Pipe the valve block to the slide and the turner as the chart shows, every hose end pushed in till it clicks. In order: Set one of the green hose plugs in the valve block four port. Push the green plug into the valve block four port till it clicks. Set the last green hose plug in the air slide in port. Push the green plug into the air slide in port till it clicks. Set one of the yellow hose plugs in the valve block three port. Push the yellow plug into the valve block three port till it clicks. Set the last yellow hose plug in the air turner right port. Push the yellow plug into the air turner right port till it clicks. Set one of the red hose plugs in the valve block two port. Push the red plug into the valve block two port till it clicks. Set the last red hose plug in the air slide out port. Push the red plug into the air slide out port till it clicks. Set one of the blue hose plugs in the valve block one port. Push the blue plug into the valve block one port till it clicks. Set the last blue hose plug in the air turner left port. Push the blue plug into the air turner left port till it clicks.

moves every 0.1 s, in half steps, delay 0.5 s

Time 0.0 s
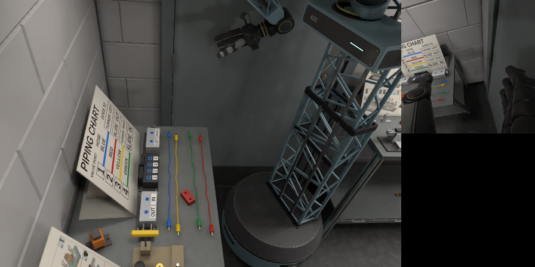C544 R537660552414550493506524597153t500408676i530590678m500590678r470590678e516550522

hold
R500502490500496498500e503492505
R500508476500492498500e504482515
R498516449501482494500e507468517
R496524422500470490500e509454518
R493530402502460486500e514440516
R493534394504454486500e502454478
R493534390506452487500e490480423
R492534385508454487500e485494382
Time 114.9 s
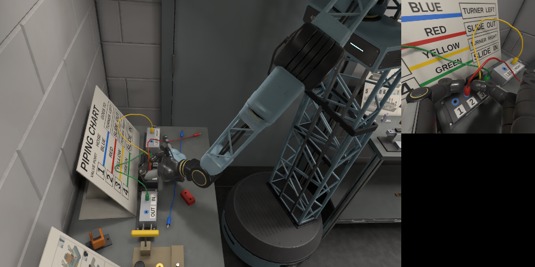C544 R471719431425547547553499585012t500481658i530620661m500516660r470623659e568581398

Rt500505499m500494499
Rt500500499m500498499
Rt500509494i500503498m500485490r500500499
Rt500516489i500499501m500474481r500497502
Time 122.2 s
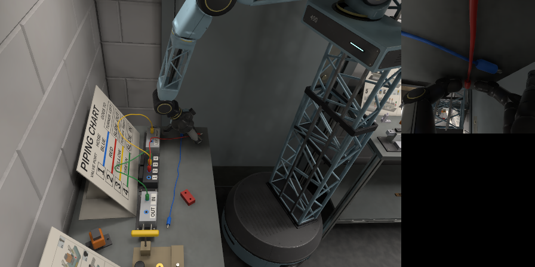C544 R517740495553582522461500592020t500477657i530624657m500521660r470624657e517573473

Rt500499500m500497499r500500501
Rt500503498i500495504m500491495r500496504
Rt500507495i500493506m500486491r500493506
R500500500t500508495i500493506m500486491r500493506
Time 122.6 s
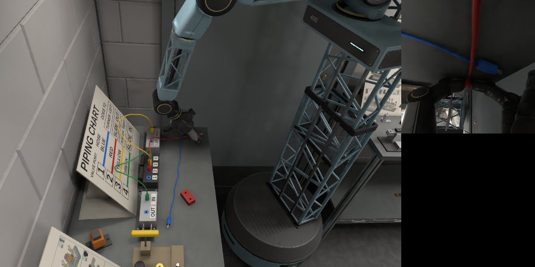C544 R517740495553582522461500592010t500482657i530624657m500515660r470624657e517574472

R500492502t500510496i500492506m500485492r500492506
R500484502t500508496i500492506m500487493r500492506
R500474500t500505498i500492506m500492496r500492506
R499452496497500504500t500503499i500492505m500493497r500492505
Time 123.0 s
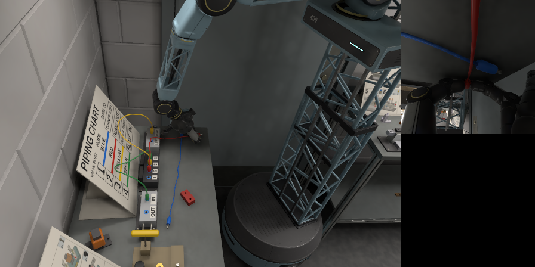C544 R517740495553582522461500592008t500482657i530622659m500513659r470623659e517574473

R498424489494496509500i500492505r500492505
R493410470489492517500t500504498i500493504r500492505e505376493
R487418443486490522500t500504498i500492504r500492505e512378488
R480436422484488526500t500505498m500492496r500493504e517396480
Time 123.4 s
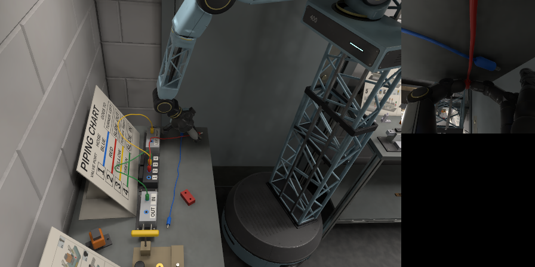C544 R517738496552582522461500592007t500483657i530613666m500513659r470613666e517572472

R476452409483488528500t500504498i500494503m500493496r500496502e520414477
R477466405483488528500t500505498i500494502m500492496
R477472403481488529500t500506497m500490495r500498500
R477476405480490533500t500507497i500497501m500489494
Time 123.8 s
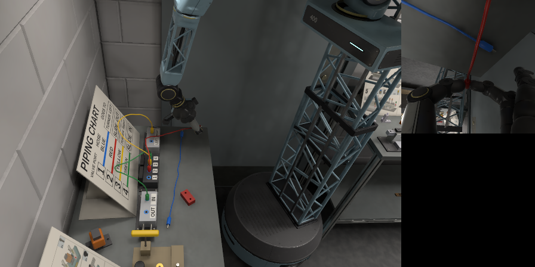C544 R515723491544588519458501591007t500482657i530604672m500513660r470604672e517554471

R477480405482494536500t500508496m500487493r500497501
R476482407484496536500t500509495m500486491r500497501
R477484405484500538500m500485491
R478486409485504540500t500511495m500483491
